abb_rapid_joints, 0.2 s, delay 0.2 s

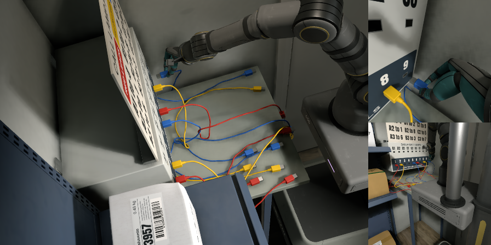R joints 10 28 -23 102 -33 12 96, 533 -293 995, 47 6 -88, 13 -99 0, 5, tips 13 27 104, 13 50 106, 6 38 53. Torso joints 578. Base. Camera 509 484 1883, 2 -55 -84, -96 23 -17
MoveAbsJ [9.8,28.1,-23.2,101.7,-32.5,11.6,95.7], vmax, fine, tool0;
g_MoveTo 4.9;
Set_thumb [13.5,26.6,104.0];
Set_index [13.0,50.3,105.6];
Set_middle [5.9,37.8,53.1];
Set_torso [578.2];
Set_base [0.0,0.0,0.0];

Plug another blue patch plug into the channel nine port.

MoveAbsJ [9.1,29.7,-23.8,100.3,-32.2,11.2,96.5], vmax, fine, tool0;
g_MoveTo 0.0;
Set_thumb [14.5,31.7,102.9];
Set_index [14.0,44.4,103.5];
Set_middle [5.9,37.8,54.1];
